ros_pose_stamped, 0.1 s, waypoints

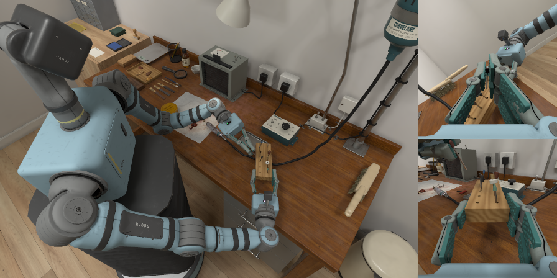R 525 27 92, 18 98 -7, 98 -19 0, 58. L 476 88 181, 44 -89 -9, -82 -36 -44, 4. Camera 335 -406 846, 0 64 -77, 100 -6 -5
right_pose: {position: {x: 0.5254, y: 0.0266, z: 0.0919}, orientation: {x: -0.564, y: -0.467, z: -0.524, w: 0.435}}
right_gripper: {position: 0.0576}
left_pose: {position: {x: 0.4762, y: 0.0876, z: 0.1808}, orientation: {x: 0.524, y: -0.521, z: 0.639, w: 0.215}}
left_gripper: {position: 0.0039}

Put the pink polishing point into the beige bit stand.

right_pose: {position: {x: 0.5245, y: 0.0266, z: 0.0934}, orientation: {x: -0.561, y: -0.468, z: -0.527, w: 0.435}}
right_gripper: {position: 0.0479}
left_pose: {position: {x: 0.4839, y: 0.0763, z: 0.1751}, orientation: {x: 0.588, y: -0.422, z: 0.630, w: 0.281}}
left_gripper: {position: 0.0032}
